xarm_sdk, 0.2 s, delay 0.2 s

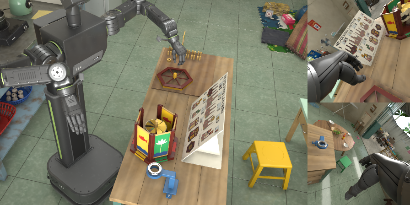R 432 -339 1200, 0 0 -100, 94 -34 0, 81, tips 13 -10 103, 18 89 104, 3 90 105, -11 90 102, -24 88 86. L 390 404 1064, 4 -1 -100, -99 16 -4, 18, tips 13 -24 104, 20 -55 105, 5 -54 105, -8 -34 56, -18 -33 50. Base. Camera 1157 -877 2102, -43 61 -67, 79 62 6
right.set_servo_cartesian([431.6, -339.0, 1199.6, -179.7, -0.1, 70.2])
right.set_gripper_position(850)
right.move_thumb(12.6, -10.4, 103.3)
right.move_index(17.7, 89.0, 104.3)
right.move_middle(3.3, 89.6, 105.3)
right.move_ring(-10.5, 89.9, 102.2)
right.move_little(-23.7, 87.9, 85.8)
left.set_servo_cartesian([389.7, 404.1, 1063.8, -177.6, 0.0, -99.3])
left.set_gripper_position(191)
left.move_thumb(12.9, -23.7, 104.4)
left.move_index(19.5, -54.5, 104.9)
left.move_middle(4.9, -54.4, 104.9)
left.move_ring(-8.1, -34.1, 55.6)
left.move_little(-18.2, -32.9, 50.2)
base.move(0.0, 0.0, 0.0)

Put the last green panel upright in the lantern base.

right.set_servo_cartesian([431.8, -339.1, 1199.5, -179.7, -0.1, 70.2])
right.move_thumb(12.5, -10.3, 103.3)
left.set_servo_cartesian([334.7, 509.2, 1063.8, -178.5, 0.0, -88.8])
left.set_gripper_position(190)
left.move_thumb(12.8, -23.8, 104.4)
left.move_index(19.9, -55.2, 104.6)
left.move_ring(-8.1, -34.1, 55.8)
left.move_little(-18.1, -32.9, 50.3)
